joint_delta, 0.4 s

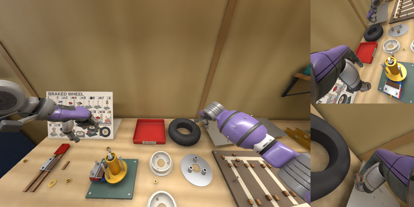R joints 75 39 -54 77 25 -67 28, 647 -303 910, 4 -34 -94, 100 1 4, 16, tips 14 23 124, 15 64 126, 6 44 67, -10 41 60. L joints 66 81 -34 122 95 -65 -8, 418 263 1068, 0 0 -100, -71 71 0, 32, tips 15 -14 124, 16 -79 125, 7 -43 74, -10 -40 66. Torso joints 466. Base. Head 1 33. Camera 159 2 1374, 84 2 -54, 2 -100 0

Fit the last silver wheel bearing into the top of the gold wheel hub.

R509512506557515459493485t500506499i500494499m500500500r500501499 L499501500500500501500501t500500500i500499500m500500500r500500499 B500500500 E501499
